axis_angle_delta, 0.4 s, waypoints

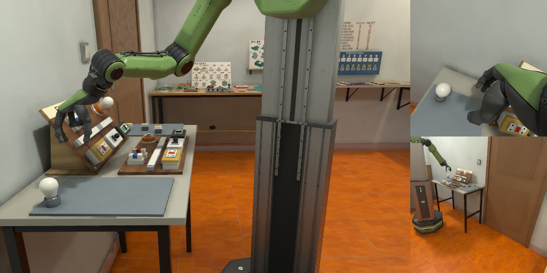R 473 -443 967, 10 6 -99, 38 -93 -2, 54, tips 15 13 124, 24 84 126, 6 82 125, -10 40 66. Base. Camera 940 284 1200, -81 -52 -28, -54 84 -1

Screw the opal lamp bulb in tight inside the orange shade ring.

position: 11.0 0.8 -2.1; rotation: -0.16 0.19 0.97 26.0; gripper: 5.5; thumb: 0.0 -0.1 0.0; index: 0.0 -0.2 -0.1; middle: 0.0 -0.1 0.0; ring: 0.0 0.0 0.0
base: 0.0 0.0 0.0
